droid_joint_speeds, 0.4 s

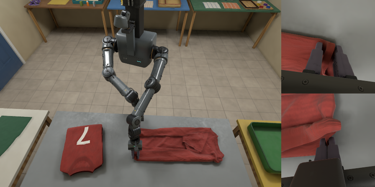R joints 75 -20 -88 48 -55 -37 124, 583 239 812, 53 22 -82, 33 -94 -4, 5. L joints 87 9 -126 28 -48 6 -41, 787 300 800, 47 20 -86, 32 -95 -5, 25. Torso joints 313. Base. Camera 1122 468 1937, -60 -23 -76, -35 94 0

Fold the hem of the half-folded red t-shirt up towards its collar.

[0.00, 0.00, 0.00, -0.01, 0.00, 0.00, 0.00, 0.95, -0.01, -0.02, -0.01, -0.05, -0.01, 0.04, -0.01, 0.74, 0.000, 0.000, 0.000, 0.000]
